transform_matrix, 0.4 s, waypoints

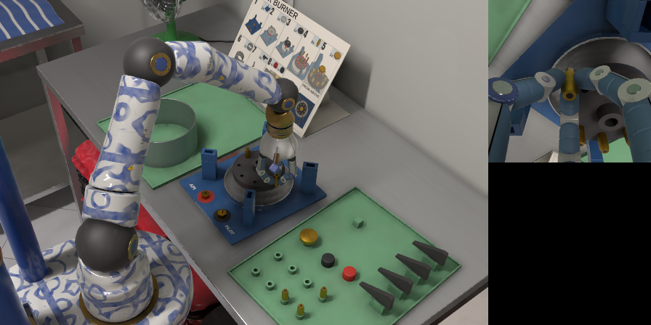R 529 85 126, 0 0 -100, -27 96 0, 9, tips 0 -13 146, 11 6 146, -11 6 147. Base. Camera -149 -734 1175, 42 59 -69, 82 -58 0
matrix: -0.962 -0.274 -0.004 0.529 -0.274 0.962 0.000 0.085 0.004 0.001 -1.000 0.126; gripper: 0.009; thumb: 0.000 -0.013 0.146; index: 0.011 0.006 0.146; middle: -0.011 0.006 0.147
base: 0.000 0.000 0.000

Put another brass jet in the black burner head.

matrix: -0.916 -0.402 -0.005 0.542 -0.402 0.916 0.000 0.126 0.005 0.002 -1.000 0.122; gripper: 0.000; thumb: 0.000 0.002 0.138; index: -0.008 -0.005 0.133; middle: 0.009 -0.005 0.134
